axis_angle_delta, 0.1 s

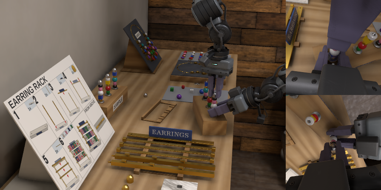R 238 152 139, 0 0 -100, -92 38 0, 15. L 237 152 75, 82 -26 -50, -30 -95 0, 26. Base. Camera 364 1515 655, 8 -93 -36, -100 -9 1

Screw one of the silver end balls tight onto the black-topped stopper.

right position: 0.0 -0.1 0.0; rotation: 0.00 0.00 -1.00 28.3; gripper: 0.0
left position: 0.0 0.0 0.0; rotation: -0.50 0.78 -0.37 0.1; gripper: 0.0
